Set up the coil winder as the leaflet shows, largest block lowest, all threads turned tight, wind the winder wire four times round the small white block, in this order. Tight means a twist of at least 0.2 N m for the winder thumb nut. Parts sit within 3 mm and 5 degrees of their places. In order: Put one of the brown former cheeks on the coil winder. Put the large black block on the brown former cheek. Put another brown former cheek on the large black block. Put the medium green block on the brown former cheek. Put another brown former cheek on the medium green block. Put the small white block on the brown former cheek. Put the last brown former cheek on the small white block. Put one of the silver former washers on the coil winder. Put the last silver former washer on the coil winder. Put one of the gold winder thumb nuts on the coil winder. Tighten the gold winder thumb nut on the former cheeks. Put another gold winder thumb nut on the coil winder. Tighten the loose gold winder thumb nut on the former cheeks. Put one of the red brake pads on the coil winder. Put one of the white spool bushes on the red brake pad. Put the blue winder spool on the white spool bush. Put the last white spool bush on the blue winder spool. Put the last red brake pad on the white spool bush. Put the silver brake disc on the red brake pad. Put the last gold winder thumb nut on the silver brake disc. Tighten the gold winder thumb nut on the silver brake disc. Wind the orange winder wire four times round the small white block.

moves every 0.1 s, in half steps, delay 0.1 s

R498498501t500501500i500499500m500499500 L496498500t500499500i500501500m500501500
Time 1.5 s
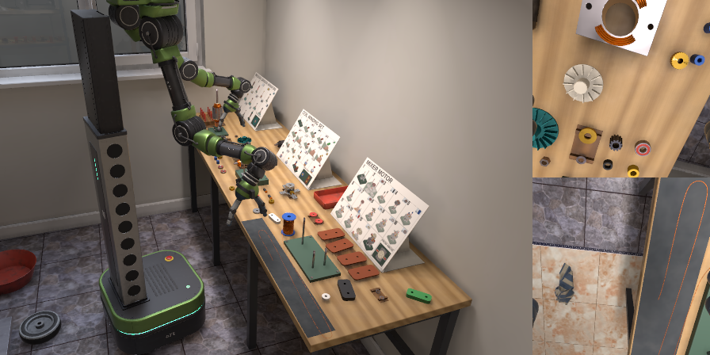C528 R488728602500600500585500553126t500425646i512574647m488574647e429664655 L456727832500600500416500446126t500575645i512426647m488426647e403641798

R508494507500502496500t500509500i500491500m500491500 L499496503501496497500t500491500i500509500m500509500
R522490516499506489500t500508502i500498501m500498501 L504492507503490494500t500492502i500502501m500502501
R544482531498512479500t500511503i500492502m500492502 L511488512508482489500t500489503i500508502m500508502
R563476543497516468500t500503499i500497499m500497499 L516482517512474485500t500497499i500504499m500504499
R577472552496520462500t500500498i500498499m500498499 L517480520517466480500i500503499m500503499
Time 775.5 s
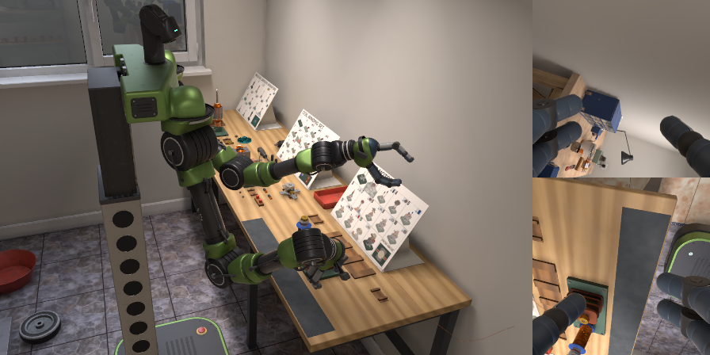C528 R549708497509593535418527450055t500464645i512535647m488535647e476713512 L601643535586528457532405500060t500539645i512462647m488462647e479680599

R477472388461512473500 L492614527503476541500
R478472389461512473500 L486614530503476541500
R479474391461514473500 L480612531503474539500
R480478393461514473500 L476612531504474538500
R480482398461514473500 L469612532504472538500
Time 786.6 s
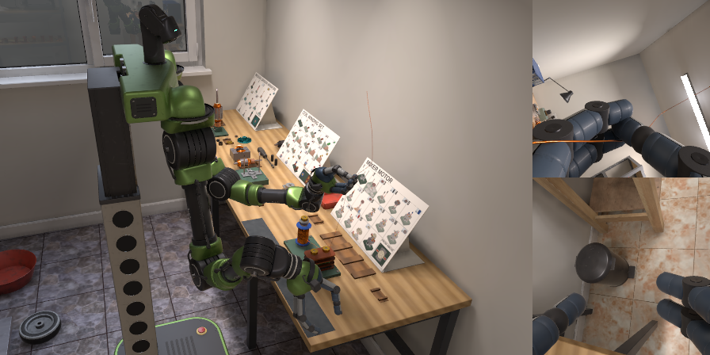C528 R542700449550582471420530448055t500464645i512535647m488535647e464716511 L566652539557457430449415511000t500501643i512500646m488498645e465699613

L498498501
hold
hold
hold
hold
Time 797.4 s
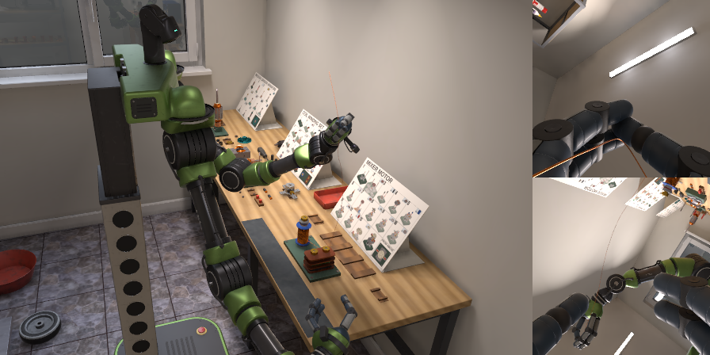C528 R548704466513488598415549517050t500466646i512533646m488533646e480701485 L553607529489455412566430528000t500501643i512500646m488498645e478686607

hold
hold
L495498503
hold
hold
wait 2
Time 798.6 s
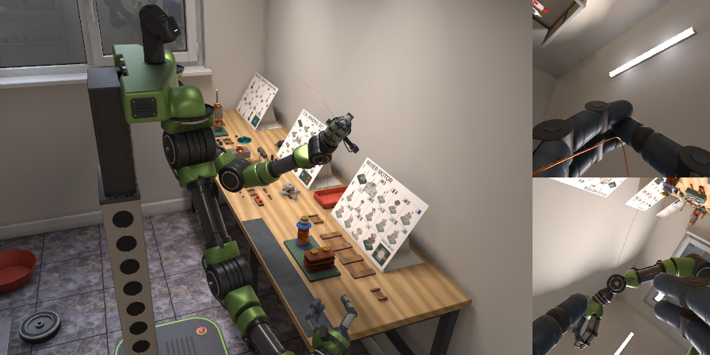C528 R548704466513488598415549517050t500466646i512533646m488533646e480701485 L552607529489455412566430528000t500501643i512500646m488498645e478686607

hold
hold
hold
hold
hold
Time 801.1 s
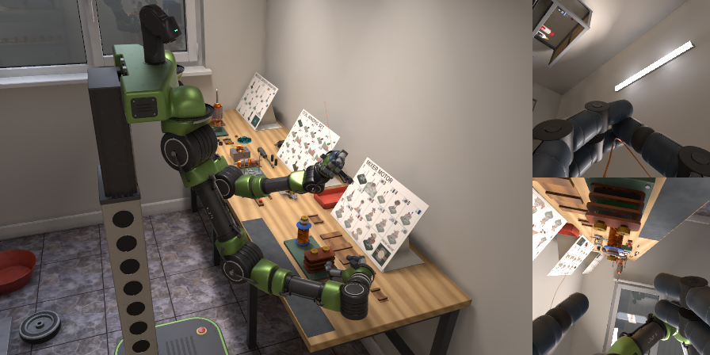C528 R565721531472535589411526462050t500466646i512533646m488533646e488709514 L554639534495458410561427531000t500501643i512500646m488498645e468697613

R498514582485492501500 L500540513
R498506553 L499526507
hold
R498500510
hold
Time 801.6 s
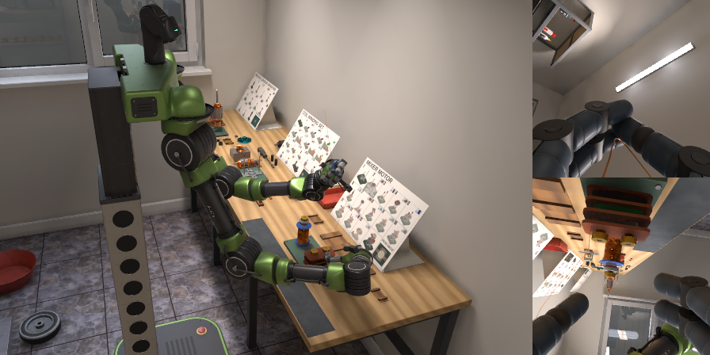C528 R565724546466543584413520455050t500466646i512533646m488533646e487711520 L554646537495458410561427531000t500501643i512500646m488498645e467698614

R496498502
hold
hold
hold
hold
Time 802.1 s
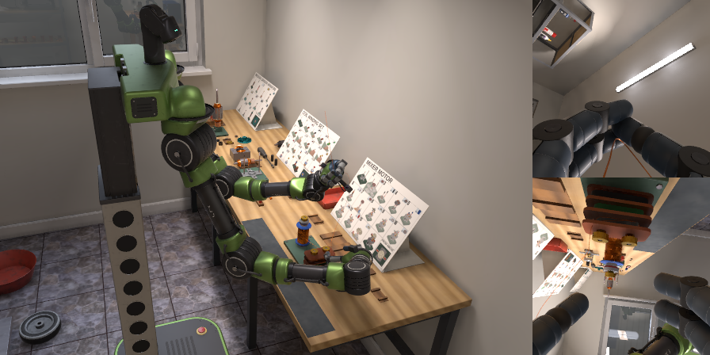C528 R565725546467543584413520455050t500466646i512533646m488533646e487711520 L555646536495458410561427531000t500501643i512500646m488498645e467698614

hold
hold
hold
hold
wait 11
L496484500
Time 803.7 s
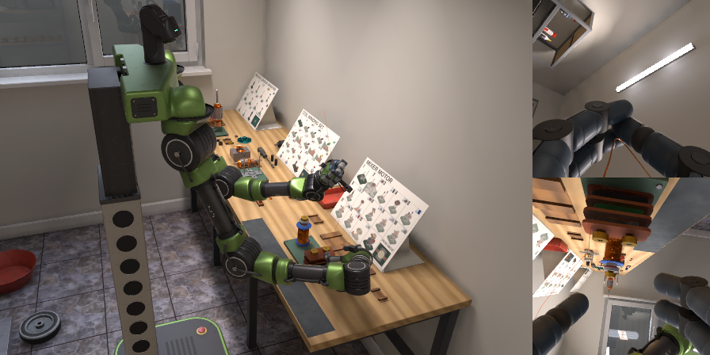C528 R565725546467543584413520455050t500466646i512533646m488533646e487711520 L555646536495458410561427531000t500501643i512500646m488498645e467698614

L495470498
L495450494
L493438490
L492430489
L492428489
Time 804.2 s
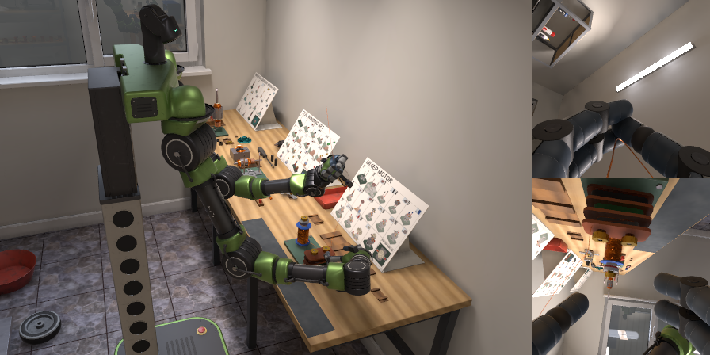C528 R565725546467543584413520455050t500466646i512533646m488533646e487711520 L554640535495458410561427531000t500501643i512500646m488498645e468697613

L494426489
L494428489
L494428489499500498500
L494428489498498496500
L496428488498496496500
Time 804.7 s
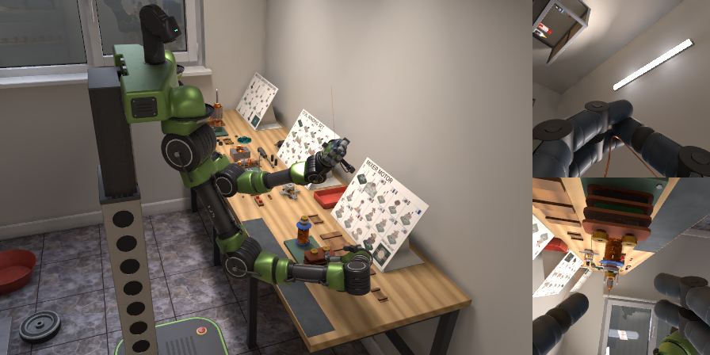C528 R565725546467543584413520455050t500466646i512533646m488533646e487711520 L554626533495458410561427531000t500501643i512500646m488498645e472694611

L496426488495494496500
L496426488495494496500
L495428491495492496500
L496432493496490493500
L498438496498486488500
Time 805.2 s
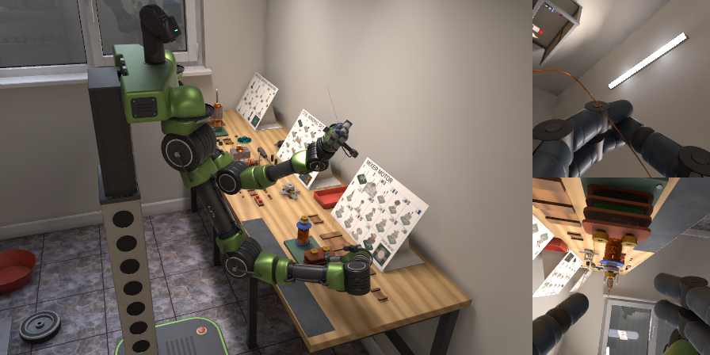C528 R565725546467543584413520455050t500466646i512533646m488533646e487711520 L554612530497456410557426535000t500501643i512500646m488498645e475689607

L500450500499478480500
L503462501500472475500
L503470501502468470500
L503474501503466467500
L504474503503464467500
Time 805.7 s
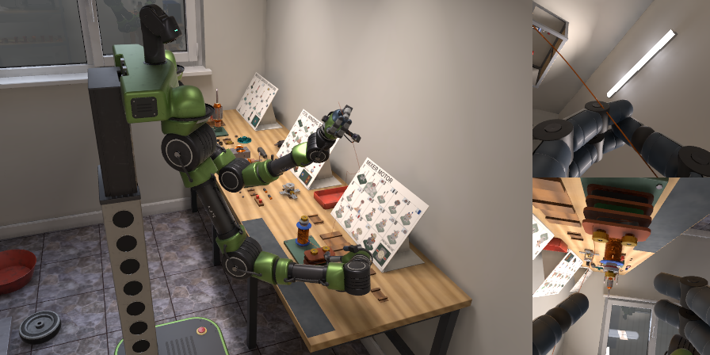C528 R565725546467543584413520455050t500466646i512533646m488533646e487711520 L555602529504455411541420542000t500501643i512500646m488498645e478685605

L502474504503464467500
L502474504504464469500
L502478504506464468500
L504482503508464469500
L505486504511464469500
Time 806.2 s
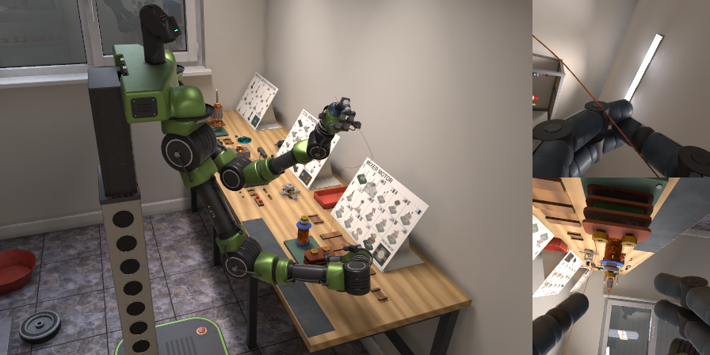C528 R565725546467543584413520455050t500466646i512533646m488533646e487711520 L556598530517455412511412547000t500501643i512500646m488498645e479683604

L505488504512464471500
L505488504513464473500
L505488504515464472500
L505488504515464472500
L505488504512468476500
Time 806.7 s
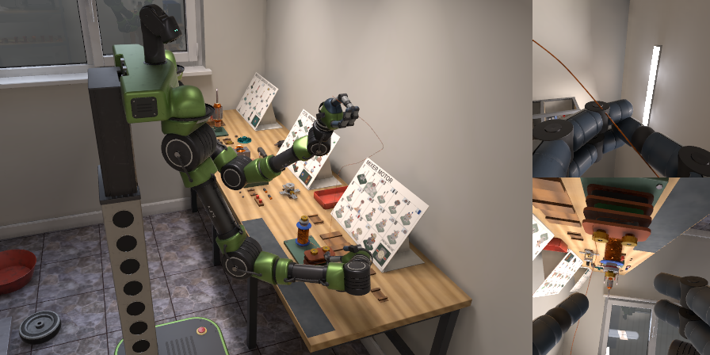C528 R565725546467543584413520455050t500466646i512533646m488533646e487711520 L558595530530458414482409538000t500501643i512500646m488498645e480682604

L502490504510472481500
L499492503507482487500
hold
hold
hold
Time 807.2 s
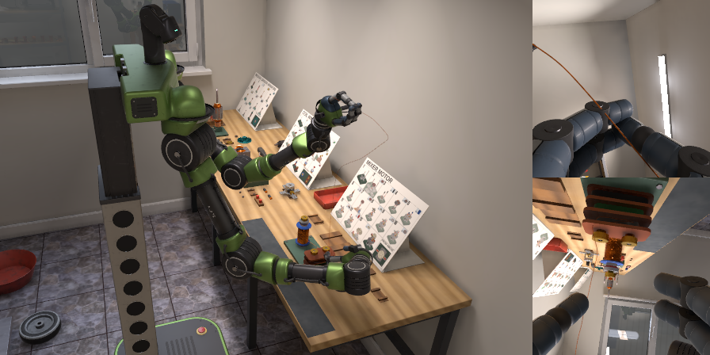C528 R565725546467543584413520455050t500466646i512533646m488533646e487711520 L560594530540459418464411527000t500501643i512500646m488498645e480681603

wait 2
R500498521501500497500
R501496545502500495500
R503496571505500493500
R504496588509502491500
R501496597509502491500
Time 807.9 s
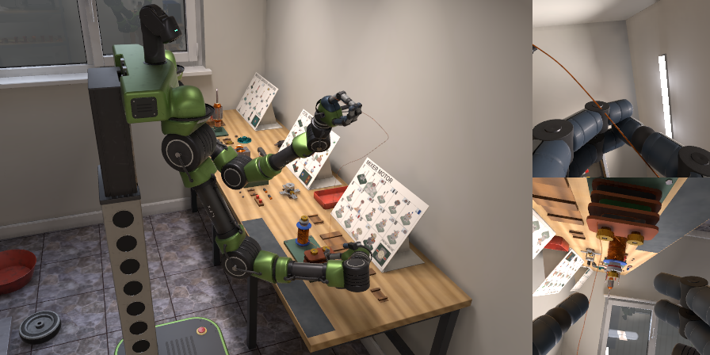C528 R566724551467543584414523455050t500466646i512533646m488533646e486712522 L560594530540459418464411527000t500501643i512500646m488498645e480681603

R497498597509502491500
R489500591
R484502585
R479504581
R476504578
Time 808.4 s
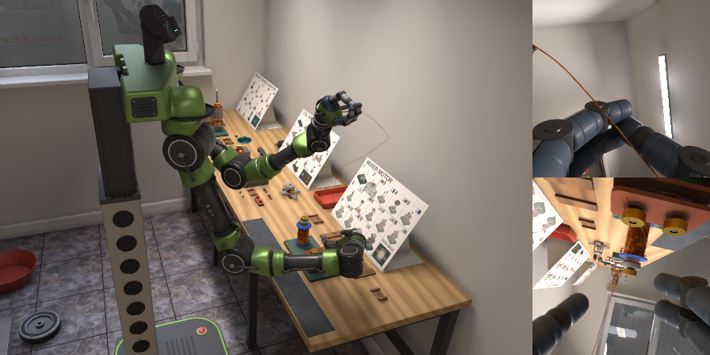C528 R566725570470541586415529457050t500466646i512533646m488533646e482714528 L560594530540459418464411527000t500501643i512500646m488498645e480681603

R475506577
R474506575
R476506567
R480504556
R485502535
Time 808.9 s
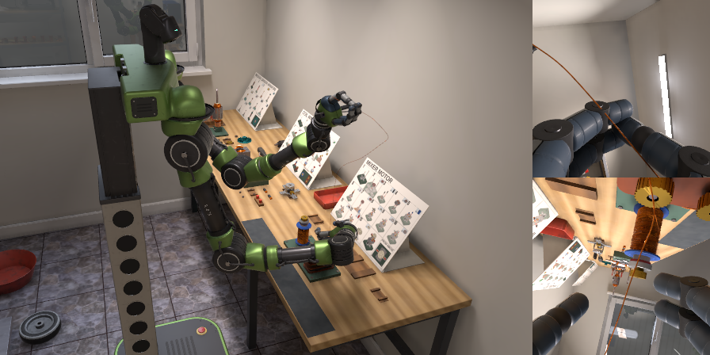C528 R561726585470541586415529457050t500466646i512533646m488533646e477716533 L560594530540459418464411527000t500501643i512500646m488498645e480681603

R490500519
hold
Rt500504500i500496500m500496500
Rt500505500
Rt500505500i500495500m500496500
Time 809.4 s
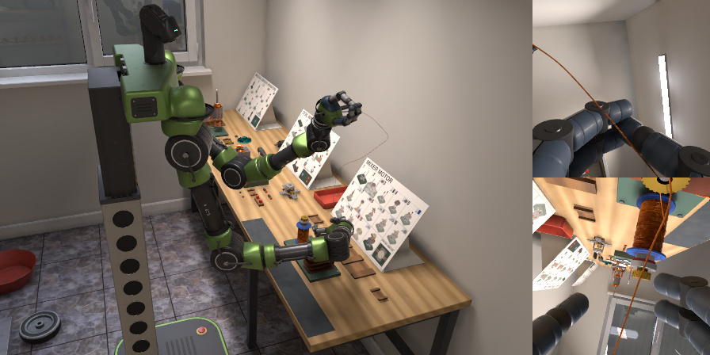C528 R560726589470541586415529457049t500466646i512533646m488532646e475716534 L560594530540459418464411527000t500501643i512500646m488498645e480681603

Rt500505500i500495500m500496500
Rt500505500i500495500m500496500
Rt500505500i500496500m500496500
Rt500505500i500496500m500496500
Rt500505500i500496500m500496500
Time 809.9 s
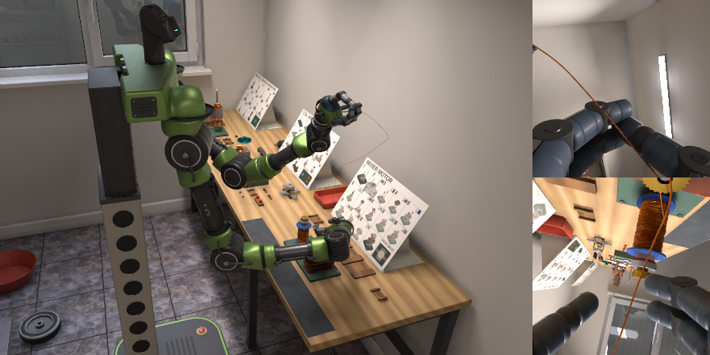C528 R560726590470541586415529457035t500474646i512525646m488526646e475716534 L560594530540459418464411527000t500501643i512500646m488498645e480681603

Rt500505500i500496500m500496500
Rt500505500i500496500m500496500
Rt500505500i500496500m500496500
Rt500505500i500496500m500496500
Rt500505500i500496500m500496500
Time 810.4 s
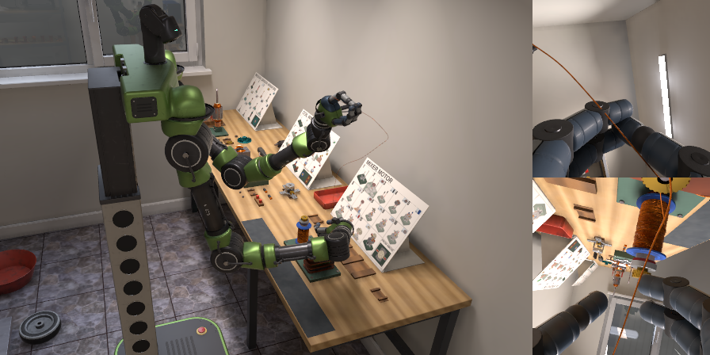C528 R560726589470541586415529457022t500481646i512520646m488521646e475716534 L560594530540459418464411527000t500501643i512500646m488498645e480681603

Rt500505500i500496500m500496500
Rt500505500i500496500m500496500
Rt500505500i500496500m500496500
Rt500505500i500496500m500496500
Rt500505500i500496500m500496500
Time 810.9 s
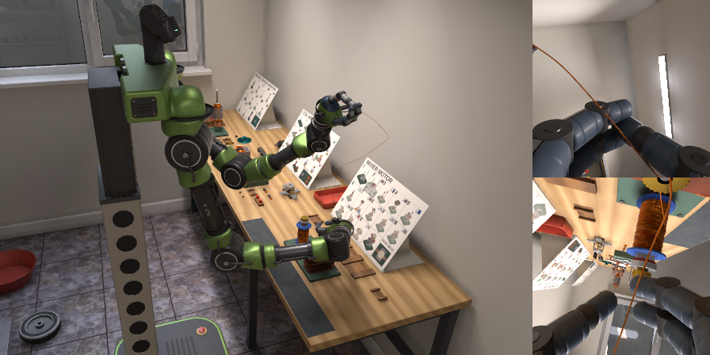C528 R560726589470541586415529457009t500489646i512514646m488515646e475716534 L560594530540459418464411527000t500501643i512500646m488498645e480681603

Rt500505500i500496500m500496500
Rt500503500i500496500m500496500
Ri500496500m500496500
Ri500496500m500496500
Ri500495500m500496500
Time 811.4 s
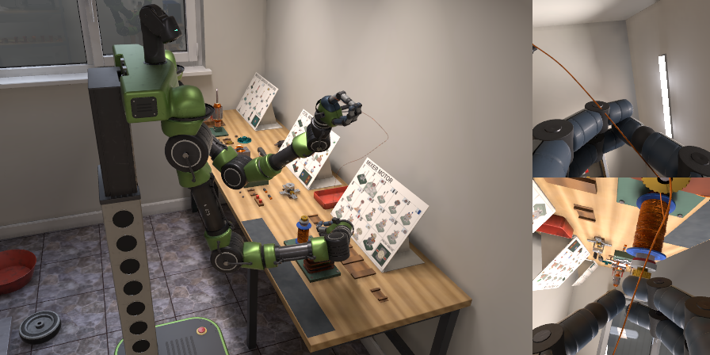C528 R560726589470541586415529457000t500495646i512509646m488510646e475716534 L560594530540459418464411527000t500501643i512500646m488498645e480681603

Rm500496500
Rt500506497i500497498m500497498
Rt500513493i500491496m500491496
Rt500520489i500486493m500486493
Rt500512493i500491496m500491496
